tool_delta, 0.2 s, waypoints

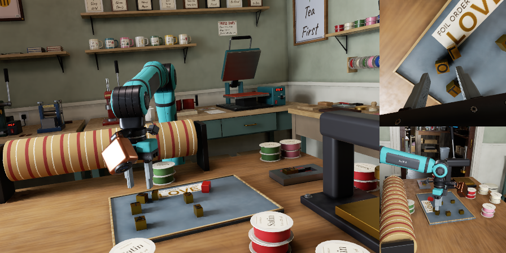R -159 283 784, 0 100 0, 95 0 -30, 47. Base. Camera 346, -1 17 99, 100 8 0

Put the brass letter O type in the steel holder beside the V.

R499500522500500501500 B500500500
